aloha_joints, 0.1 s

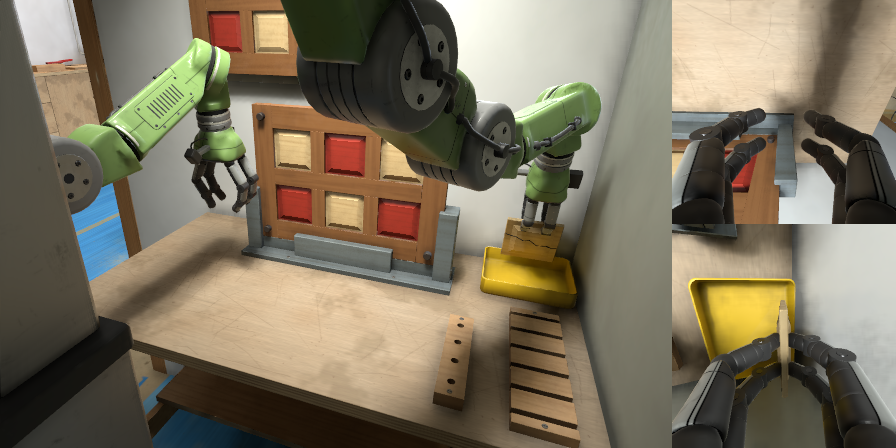R joints 27 26 21 50 161 94 125, 643 -439 125, 35 -1 -94, 94 0 35, 1, tips 19 -8 146, 18 9 146, -18 9 146, -18 -9 146. L joints -9 -18 47 89 123 142 42, 456 143 164, 12 0 -99, 1 100 1, 40, tips 18 28 147, 18 -28 147, -18 -28 147, -18 28 147. Torso joints 711. Base. Camera -221 -331 470, 86 31 -41, 34 -94 1
[-0.160, -0.320, 0.818, 1.549, 2.143, 2.485, 0.738, 0.31, 0.018, 0.028, 0.147, 0.018, -0.028, 0.147, -0.018, -0.028, 0.147, -0.018, 0.028, 0.147, 0.468, 0.459, 0.363, 0.879, 2.805, 1.642, 2.178, 0.01, 0.019, -0.008, 0.146, 0.018, 0.009, 0.146, -0.018, 0.009, 0.146, -0.018, -0.009, 0.146, 0.711, 0.000, 0.000, 0.000]

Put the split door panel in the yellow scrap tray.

[-0.159, -0.323, 0.830, 1.546, 2.133, 2.499, 0.727, 0.31, 0.018, 0.028, 0.147, 0.018, -0.028, 0.146, -0.018, -0.029, 0.147, -0.018, 0.028, 0.147, 0.468, 0.456, 0.369, 0.886, 2.799, 1.655, 2.174, 0.00, 0.019, 0.019, 0.129, 0.018, -0.029, 0.118, -0.018, -0.030, 0.119, -0.018, 0.029, 0.119, 0.694, 0.000, 0.000, 0.000]
